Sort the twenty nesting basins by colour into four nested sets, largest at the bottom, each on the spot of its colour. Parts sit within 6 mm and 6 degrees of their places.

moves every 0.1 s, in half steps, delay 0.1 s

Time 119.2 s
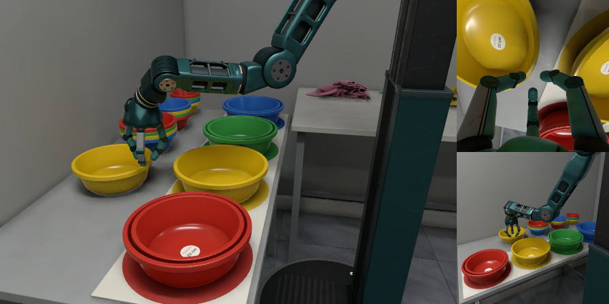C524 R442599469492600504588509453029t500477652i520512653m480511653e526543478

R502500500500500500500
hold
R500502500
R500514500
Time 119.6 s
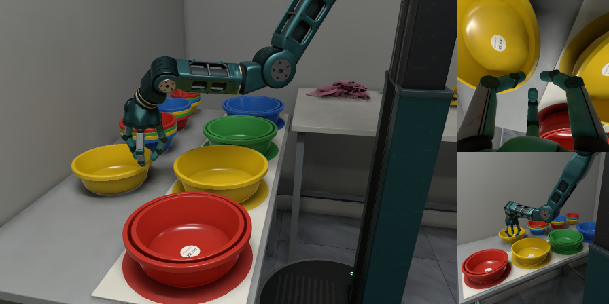C524 R443599470492600504588509453029t500477652i520512653m480511653e526543478

R500526500t500502500i497498500m503498500
R500530500t500504500i495497500m505497500
R500528500t500504500
R500518500t500504501i495497500m505497500
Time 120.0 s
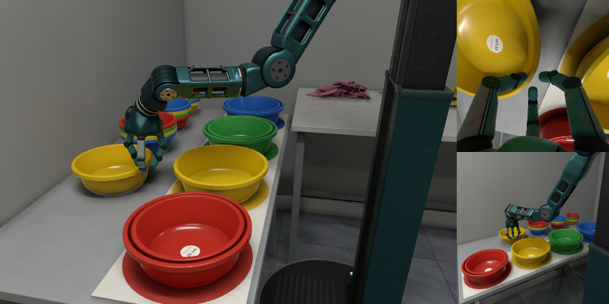C524 R443605470492600504588509453021t500480652i516509653m484509653e526543478

R500510500t500499500i495497500m505497500
Ri495497500m505497500
Ri495497500m505497500
Ri495497499m505497499
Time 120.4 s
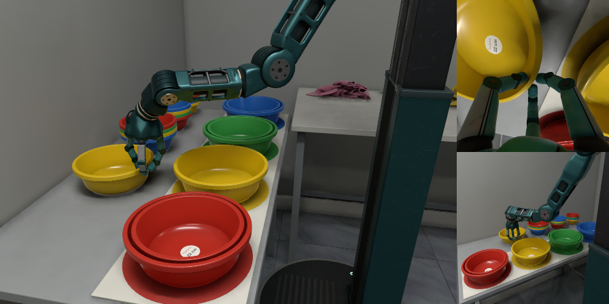C524 R442606470492600504588509453014t500479652i511506653m489506653e525543478

Ri495497499m506497499
Ri495497499m505497499
Rm500500499
Rt500512495i487492491m514492491
Rt500522489i475485479m526485479
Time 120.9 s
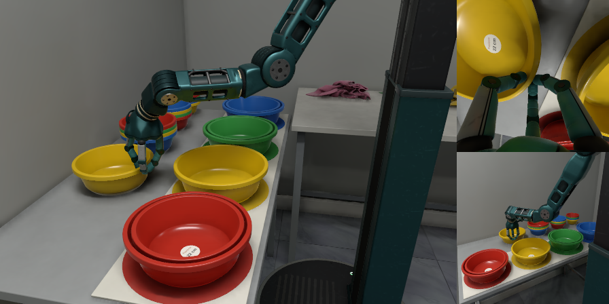C524 R443606470492600504588509453008t500479652i507504653m492504653e525543478

R500496500502500502500t500529482i467481467m534480467
R502480500506500510500t500528483i468481468m533481468
R504462498511500518500t500529482i471484472m530482470
R504448498513500526500t500528483
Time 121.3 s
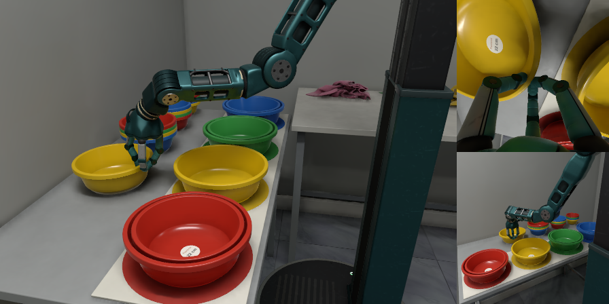C524 R443604470487599507587515454001t500481652i503502649m496502650e529545478

R502442498515500530500
R502452500513500524500
R502468500508500516500
R500484500504500508500
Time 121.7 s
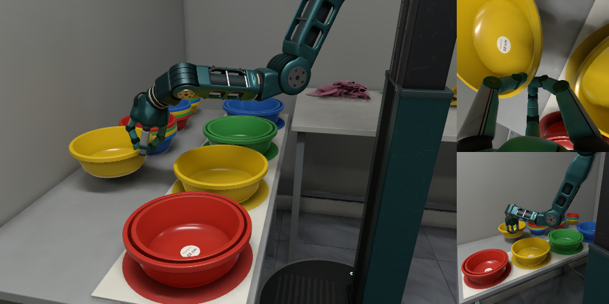C524 R443593470469594516583535456001t500481652i503502649m496502650e537548478

R498494500502500504500
hold
hold
R506476498500502500500
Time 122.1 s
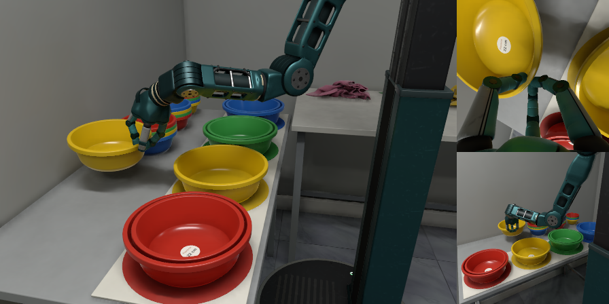C524 R442591470467593517582538456001t500481652i503502649m496502650e537548478

R512450494500504500500
R536440485500508498500
R561442476500512496500
R583464472498516496500
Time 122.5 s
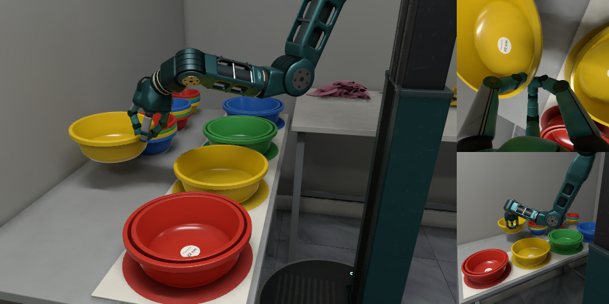C524 R448581467469593518580536452001t500481652i503502649m496502650e539548476

R595486465496518494500
R601496465496520494500
R601500465498520494500
R601502467498516492500
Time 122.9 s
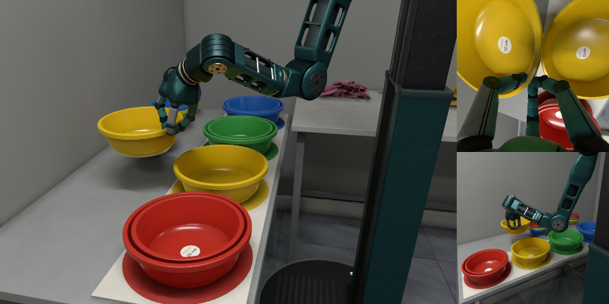C524 R469578460474595519574532441001t500481652i503501649m496502650e548551476

R603500471496512492500
R605500477496504494500
R606502485496496494500
R604502497498484494500
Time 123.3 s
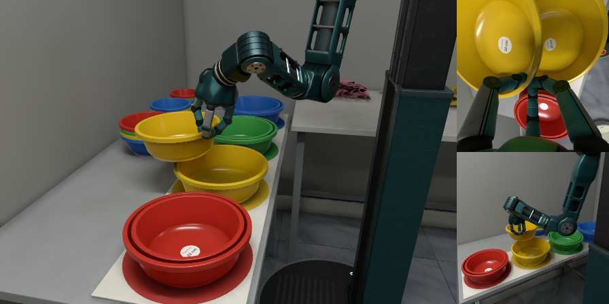C524 R492578454479596517572527436001t500481652i503502649m496502650e558553480

R600504507498474494500
R590520513498470494500
R578538516498470496500
R550560513500478498500
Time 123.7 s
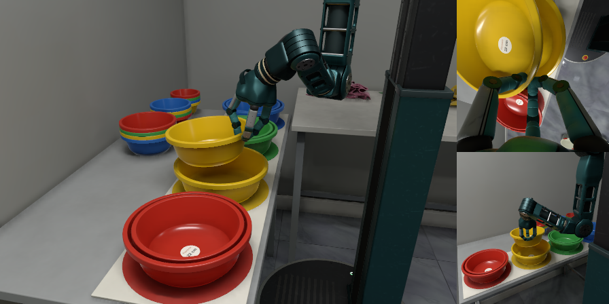C524 R512581455480597512584524450001t500481652i503502649m496502650e570554496

R524572507500488498500
R508564502
R502550500t500522488i477487481m525486479
R500534500t500508497i492495495m509495495
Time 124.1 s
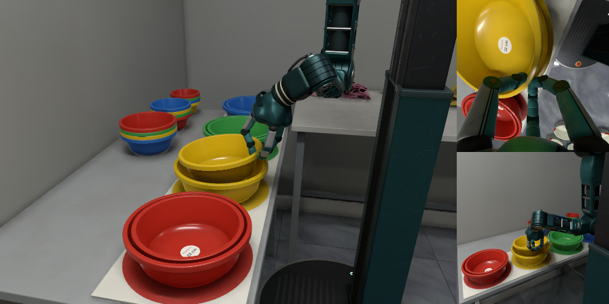C524 R518593457480597510588523457001t500481652i503502649m496502650e572553502

R502524500t500499500i500500501m500500501
R502512500i501500500m499500500
Rt500499499i501501499m499501499
Rt500499499i502501499m498501499
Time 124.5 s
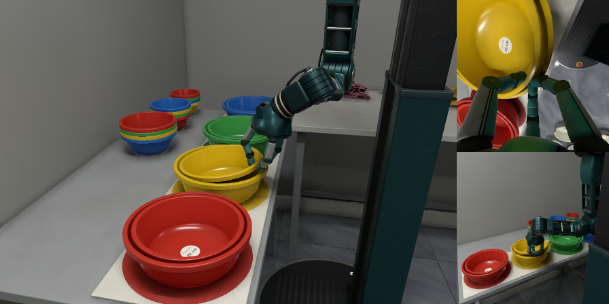C524 R518599457480597510587523457005t500478653i504502650m495503651e573553503

Rt500495499i507504500m494504499
Rt500494500i512507501m489506500
Rt500497500i511507502m490506501
Rt500501501
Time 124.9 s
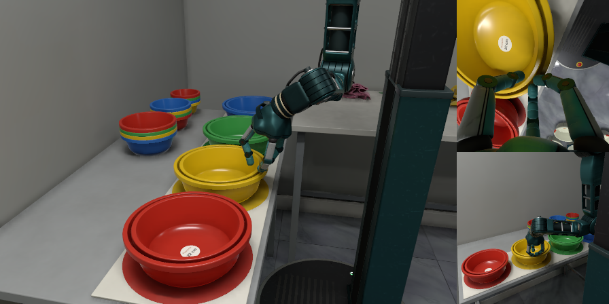C524 R518599457480597510587523457022t500473652i513507650m486508651e573553503

R496496504i505503502m495503502
R486478514500500498500t500501500i502501501m499501500
R475460527t500503498i496498498m504498498
R455460549498502498500t500502500i501501500m499501500
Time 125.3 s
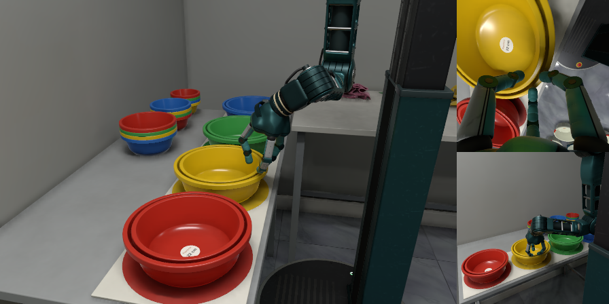C524 R516596459481598510588522457029t500474652i519511652m481511652e574553503

R438468570498504498500
R428478578498504498500
R426484580500504498500
R426490580500504498500
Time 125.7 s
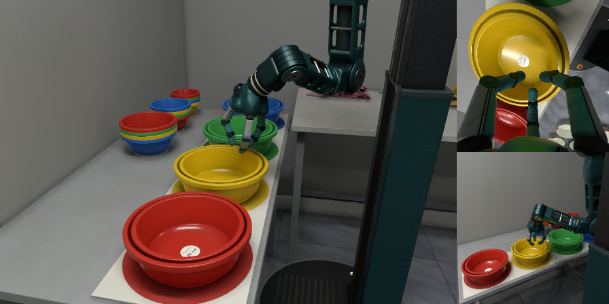C524 R502589474484598508587518455029t500476652i519511652m480511652e578553498

R424494580500504498500
R424496582500504498500
R424498582498502498500
R424500582498502498500
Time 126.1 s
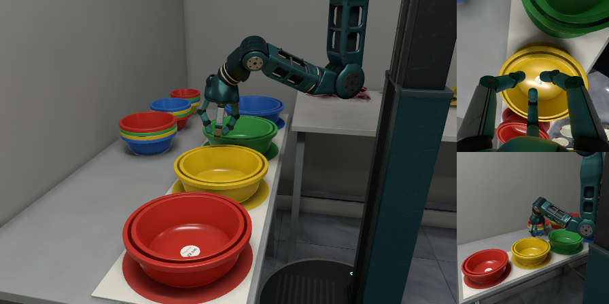C524 R486588491487599507586515452030t500476652i520511652m480512652e569554491

R424500582500504498500
R424502582500504496500
R424502580500504496500
R426502580498504498500
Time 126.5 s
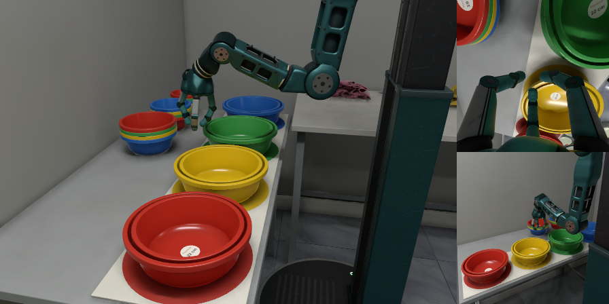C524 R470588510490599506586512450030t500476652i520511652m480512652e551553492

R428504578498504498500
R438506568
R449508553500502500500
R465510535500502500500
